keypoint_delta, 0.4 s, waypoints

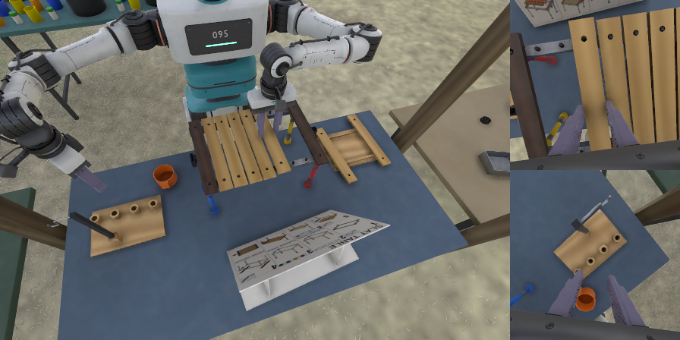R -433 601 307, 0 100 1, -84 -1 54, 46. L 59 615 507, 0 100 0, -95 0 -30, 40. Base. Camera 854, 2 86 50, 100 -3 0

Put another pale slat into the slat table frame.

R500500500 L500506499485500496515500506 B500500500
